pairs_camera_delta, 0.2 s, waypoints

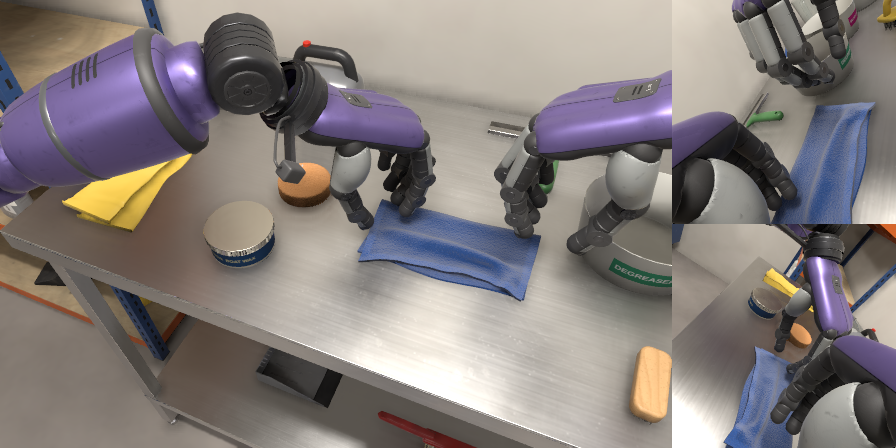R 288 6 666, 3 68 73, -84 -38 39, 41, tips 26 48 217, 37 115 219, 7 116 219, -22 116 213, -48 120 191. L 77 -25 801, 12 65 75, -91 37 -18, 42, tips 27 -48 217, 36 -116 219, 7 -116 219, -22 -117 213, -48 -120 191. Camera 620, -4 -69 -73

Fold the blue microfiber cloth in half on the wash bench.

R: position x=+0 y=+0 z=-1 rotation rx=+0.2 ry=+0.0 rz=+0.0 grip=-1 thumb thumb_x=+0 thumb_y=+0 thumb_z=+0 index index_x=+0 index_y=+0 index_z=+0 middle middle_x=+0 middle_y=-1 middle_z=+0 ring ring_x=+0 ring_y=+0 ring_z=+0 little little_x=+0 little_y=+0 little_z=+0 | L: position x=-10 y=+10 z=-6 rotation rx=-1.1 ry=-5.4 rz=-5.8 grip=-1 thumb thumb_x=+0 thumb_y=+0 thumb_z=+0 index index_x=+0 index_y=+0 index_z=+0 middle middle_x=+0 middle_y=+0 middle_z=+0 ring ring_x=+0 ring_y=+0 ring_z=+0 little little_x=+0 little_y=+0 little_z=+0
